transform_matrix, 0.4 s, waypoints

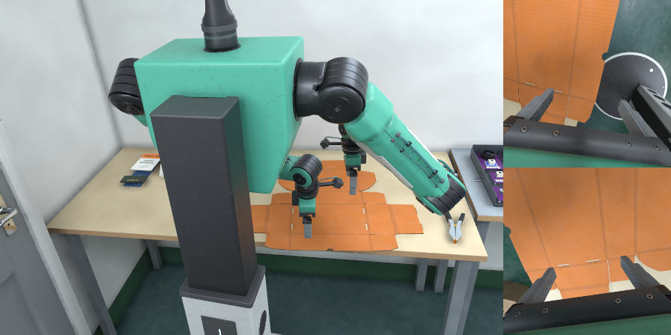R 461 -251 132, -1 0 -100, 98 18 -1, 110. L 243 -139 119, 20 4 -98, -96 -16 -21, 110. Base. Camera -790 -344 925, 82 29 -50, 29 -95 -9
right matrix: -0.180 0.984 -0.012 0.461 0.984 0.180 -0.003 -0.251 0.000 -0.013 -1.000 0.132; gripper: 0.110
left matrix: 0.168 -0.964 0.204 0.243 -0.986 -0.164 0.040 -0.139 -0.005 -0.208 -0.978 0.119; gripper: 0.110
base: 0.000 0.000 0.000

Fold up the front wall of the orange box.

right matrix: -0.180 0.984 -0.012 0.461 0.984 0.180 -0.003 -0.247 0.000 -0.012 -1.000 0.120; gripper: 0.070
left matrix: 0.169 -0.954 0.248 0.240 -0.986 -0.161 0.051 -0.141 -0.009 -0.253 -0.968 0.110; gripper: 0.070
